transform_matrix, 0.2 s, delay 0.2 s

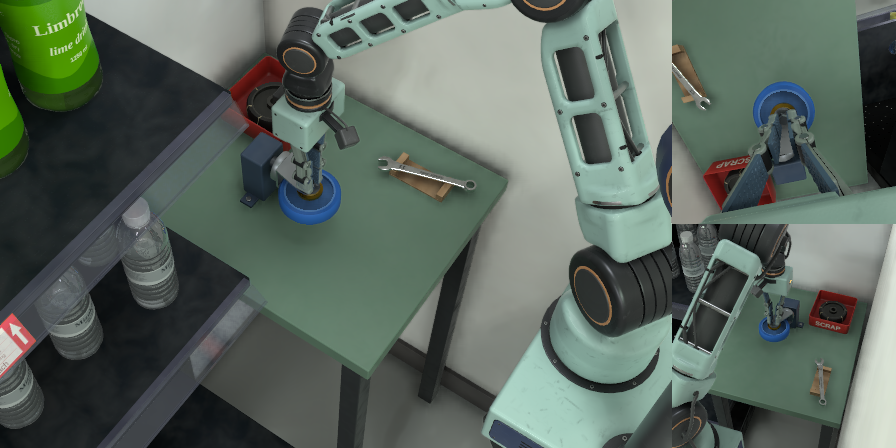R 513 -43 126, 0 0 -100, -1 100 0, 11. Camera 5 673 1287, 30 -47 -83, -83 -56 2
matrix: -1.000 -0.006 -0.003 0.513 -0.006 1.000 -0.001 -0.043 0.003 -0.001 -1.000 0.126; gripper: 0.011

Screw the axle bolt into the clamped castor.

matrix: -0.817 0.576 -0.002 0.513 0.576 0.817 0.001 -0.041 0.002 0.000 -1.000 0.126; gripper: 0.007
